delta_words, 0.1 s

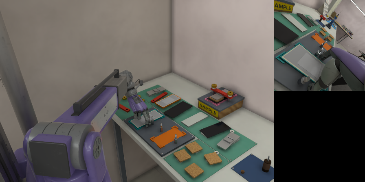R -23 743 997, 0 100 0, 57 0 -82, 89, tips 15 -6 122, 23 98 121, 6 99 123, -8 28 70, -18 31 62. Base. Camera 766, -3 50 87, 100 7 0

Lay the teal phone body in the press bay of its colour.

R right 0 tipaway 0 close 2t500502500i500499499m500500500r499502505l500501505 B500500500
